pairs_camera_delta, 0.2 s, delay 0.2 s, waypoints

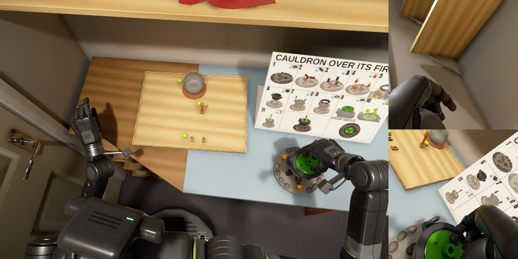R 363 101 810, 3 40 92, -38 -84 38, 17, tips 15 24 124, 16 70 125, 6 43 74, -10 40 66, -22 40 58. L -356 -81 882, -24 -78 58, 13 57 81, 22, tips 15 -21 124, 15 -72 125, 7 -43 74, -10 -40 66, -22 -39 60. Base. Camera 927, -4 -37 -93

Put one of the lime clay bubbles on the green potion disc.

R: position x=-2 y=-6 z=-13 rotation rx=+0.1 ry=+0.1 rz=-0.1 grip=+1 thumb thumb_x=+0 thumb_y=+0 thumb_z=+0 index index_x=+0 index_y=-1 index_z=+0 middle middle_x=+0 middle_y=+0 middle_z=+0 ring ring_x=+0 ring_y=+0 ring_z=+0 little little_x=+0 little_y=+0 little_z=+0 | L: position x=+0 y=-1 z=+1 rotation rx=-0.4 ry=+0.2 rz=+0.0 grip=+1 thumb thumb_x=+0 thumb_y=-1 thumb_z=+0 index index_x=+0 index_y=+0 index_z=+0 middle middle_x=+0 middle_y=+0 middle_z=+0 ring ring_x=+0 ring_y=+0 ring_z=-1 little little_x=+1 little_y=+0 little_z=-1 | base forward=+0 left=+0 turn_left=+0.0
